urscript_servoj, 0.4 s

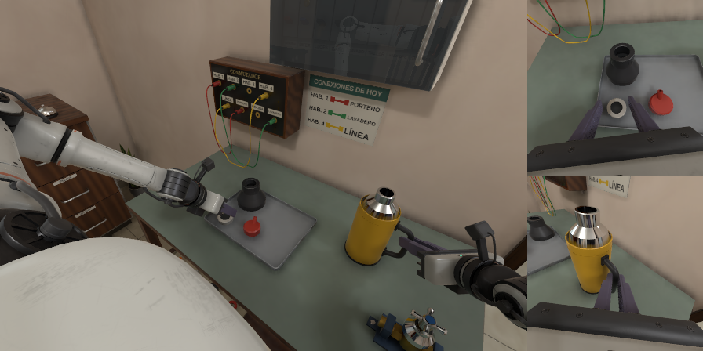R joints 62 14 -79 70 -123 30 8, 640 101 113, 51 64 -57, 78 -63 -1, 13. L joints 35 99 -77 112 -152 28 81, 395 554 54, 55 21 -81, 35 -94 0, 61. Torso joints 396. Base. Head 48 37. Camera 128 65 599, 53 59 -60, 74 -67 0
servoj([1.0835, 0.2431, -1.3774, 1.2244, -2.1454, 0.5168, 0.1395]) # right
rq_move(228) # right
servoj([0.6024, 1.7255, -1.3497, 1.9560, -2.6511, 0.4922, 1.4140]) # left
rq_move(134) # left
set_torso([0.396])
set_base([0.000, 0.000, 0.0000])
set_head([0.8402, 0.6486])

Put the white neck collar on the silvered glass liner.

servoj([1.0829, 0.2428, -1.3781, 1.2254, -2.1529, 0.5157, 0.1406]) # right
rq_move(255) # right
servoj([0.5982, 1.6544, -1.4027, 1.8943, -2.7763, 0.4829, 1.5249]) # left
rq_move(214) # left
set_base([0.000, 0.000, -0.0003])
